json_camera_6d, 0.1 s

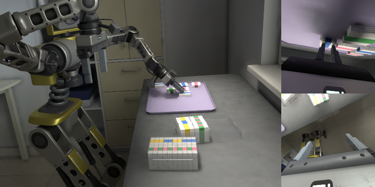R -134 -61 849, 8 94 33, -24 34 -91, 110. L 218 -20 1478, 75 65 11, 16 -34 93, 20. Base. Camera 518, -8 -94 -33
{"right": {"position": [-0.134, -0.061, 0.849], "rotation": [0.966, 0.003, -0.257, -0.243, 0.337, -0.909], "gripper": 0.110}, "left": {"position": [0.218, -0.020, 1.478], "rotation": [-0.636, 0.680, 0.364, 0.164, -0.342, 0.925], "gripper": 0.020}, "base": [0.000, 0.000, 0.000]}

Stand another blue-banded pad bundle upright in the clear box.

{"right": {"position": [-0.134, -0.061, 0.849], "rotation": [0.966, 0.004, -0.257, -0.243, 0.337, -0.909], "gripper": 0.110}, "left": {"position": [0.218, -0.017, 1.476], "rotation": [-0.639, 0.678, 0.364, 0.164, -0.342, 0.925], "gripper": 0.020}, "base": [0.000, 0.000, 0.000]}
